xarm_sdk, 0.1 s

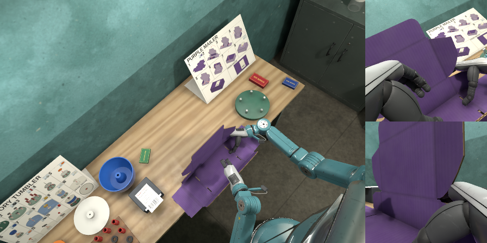R 618 -88 832, 1 83 -55, 83 30 46, 72, tips 18 5 123, 22 92 126, 4 93 126. L 507 -11 916, 36 -36 -86, -90 10 -42, 49, tips 14 -17 124, 21 -81 126, 4 -81 125. Base. Camera 327 288 2067, 39 -24 -89, -69 -71 -11
right.set_servo_cartesian([617.6, -88.4, 832.3, 140.1, -43.7, 139.7])
right.set_gripper_position(639)
right.move_thumb(18.3, 5.1, 122.8)
right.move_index(21.7, 91.9, 125.5)
right.move_middle(4.3, 92.5, 125.5)
left.set_servo_cartesian([506.9, -11.2, 916.2, -153.9, -16.8, -104.6])
left.set_gripper_position(430)
left.move_thumb(14.0, -17.2, 124.0)
left.move_index(20.9, -80.8, 125.6)
left.move_middle(3.8, -80.6, 125.4)
base.move(0.0, 0.0, 0.0)

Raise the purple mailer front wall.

right.set_servo_cartesian([614.3, -87.6, 822.4, 140.9, -43.4, 139.3])
right.set_gripper_position(771)
right.move_thumb(9.2, -10.0, 119.8)
right.move_index(21.7, 91.9, 124.6)
right.move_middle(4.3, 91.9, 125.5)
left.set_servo_cartesian([514.6, 41.2, 915.9, -158.4, -18.7, -102.6])
left.set_gripper_position(485)
left.move_thumb(15.0, -10.8, 124.0)
left.move_index(20.9, -83.1, 125.6)
left.move_middle(3.7, -83.1, 125.4)
base.move(-0.1, 0.0, 0.0)
